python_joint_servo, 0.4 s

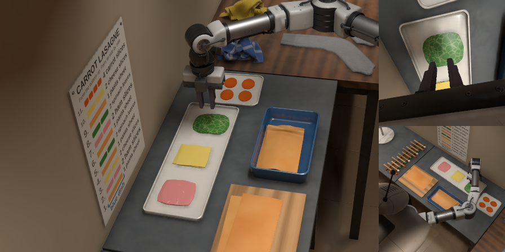R joints 42 88 -90 77 -91 91 -57, 841 -41 885, -2 -1 -100, -100 -4 2, 22. Torso joints 641. Base. Camera 403 1284 1980, 27 -72 -64, -96 -28 -9
arm.servo_j([0.733, 1.543, -1.570, 1.342, -1.596, 1.591, -0.999])
arm.gripper.move(0.022)
torso.move(0.641)
base.move(0.000, 0.000, 0.000)

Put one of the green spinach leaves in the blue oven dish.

arm.servo_j([0.740, 1.534, -1.577, 1.353, -1.603, 1.583, -0.995])
arm.gripper.move(0.031)
